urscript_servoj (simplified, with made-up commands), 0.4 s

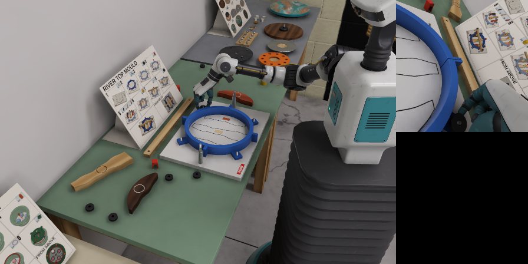R joints 13 50 90 66 -68 -26, 481 -464 49, 0 0 -100, 91 42 0, 18, tips 14 24 125, 15 69 126, 6 45 70, -10 42 62, -21 41 56. Torso joints 371. Base. Camera 442 907 970, 4 -79 -61, -100 -4 -1
servoj([0.2299, 0.8710, 1.5691, 1.1449, -1.1937, -0.4621])
rq_move(207)
set_thumb([0.014, 0.024, 0.125])
set_index([0.015, 0.069, 0.126])
set_middle([0.006, 0.045, 0.070])
set_ring([-0.010, 0.042, 0.062])
set_little([-0.021, 0.041, 0.056])
set_torso([0.371])
set_base([0.000, 0.000, 0.0000])

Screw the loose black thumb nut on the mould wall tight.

rq_move(239)
set_thumb([-0.002, 0.033, 0.124])
set_index([0.031, 0.060, 0.125])
set_middle([0.006, 0.045, 0.069])
set_base([0.000, 0.000, -0.0002])
